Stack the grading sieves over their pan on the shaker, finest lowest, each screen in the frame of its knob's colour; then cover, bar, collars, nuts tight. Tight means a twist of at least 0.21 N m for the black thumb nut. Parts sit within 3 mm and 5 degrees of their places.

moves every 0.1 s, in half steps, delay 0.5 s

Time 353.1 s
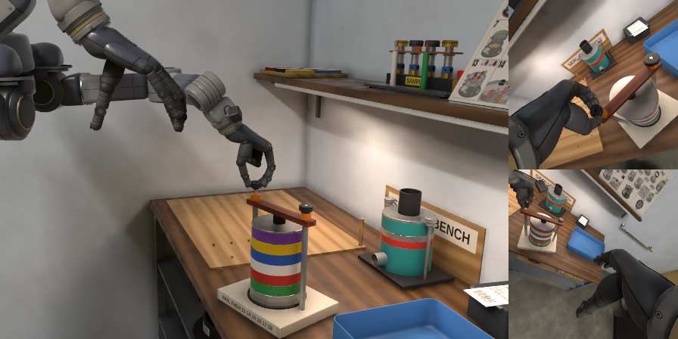C514 R456528441500600500599500516096t515488623i521606624m504606625r487607622l472604602e375524410 L501576537500600500409500459020t515470624i524435625m507436625r490457556l478458551e440527597

Lt504469487m499513495
hold
L497502503500506500500i497517494e500496503
L497502503500540500500e495498538
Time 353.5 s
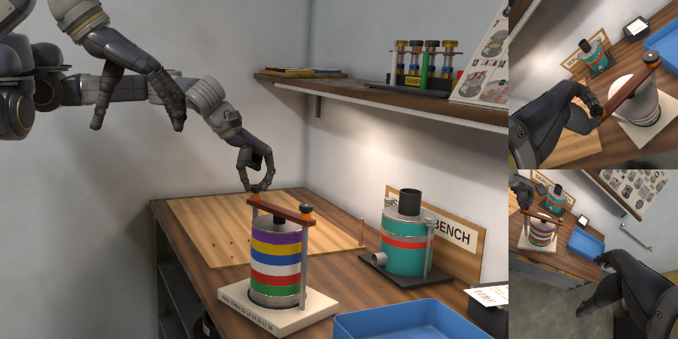C514 R456528441500600500599500516096t515488623i521606624m504606625r487607622l472604602e375524410 L501578537501600500409500459020t515470624i524435625m507436625r490457556l478458551e440528597

L498502504500576500500
Re500498500 L498502504498592501500t504468487e482514579
L500502503500596500500
L498500501500592500500e484526550
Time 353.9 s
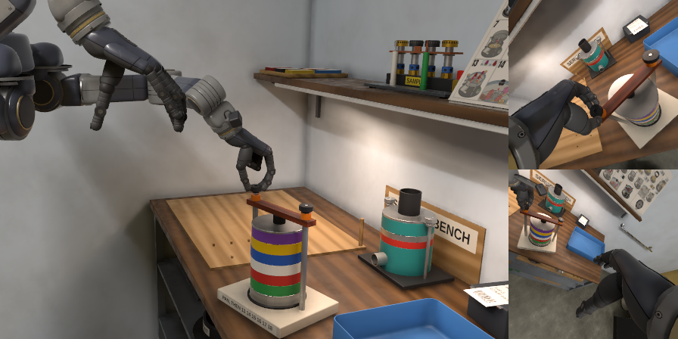C514 R456528441500600500599500516096t515488623i521606624m504606625r487607622l472604602e375525410 L501578537500600500409500459020t515470624i524435625m506436625r490457556l478458551e440527597

L498500501500586500500e487522534
L498500501498584501500
L498500501497582500500
L498500501499584498500e508530475
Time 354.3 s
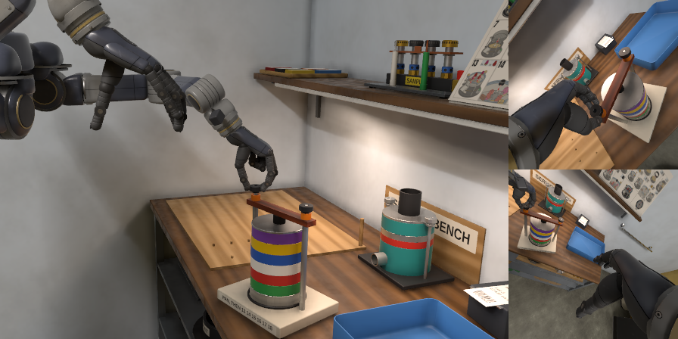C514 R456528441500600500599500516096t515488623i521606624m504606625r487607622l472604602e375524410 L501578537500600500400500505020t515470624i524435625m506436625r490457556l478458551e438528609

L497498500500586500500
L497498500500584500500
L497498500499574498500
L497498500499566498500
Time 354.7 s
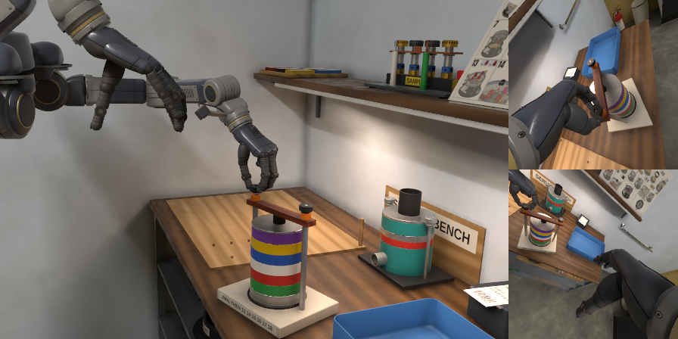C514 R456528441500600500599500516096t515488623i521606624m504606625r487607622l472604602e375524410 L501578538500600501425499566020t515470624i524435625m506436625r490457556l478458551e435534617

L496498501500558500500
L496498501502534499500
hold
hold
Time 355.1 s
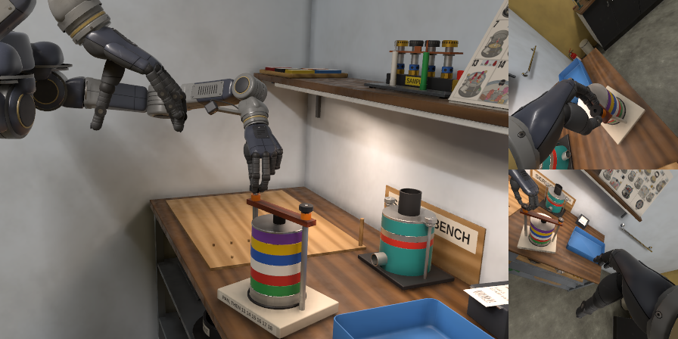C514 R456528441500600500599500516096t515488623i521606624m504606625r487607622l472604602e375524410 L501578538500600500485500599020t515470624i524435625m506436625r490457556l478458551e438538605

hold
L496498501500496500500t502477492i498512496m499509497
L496498501500486500500t500493498i499504499m500503499
L496498501502464499500t500501500i500499500m500499500e493510558
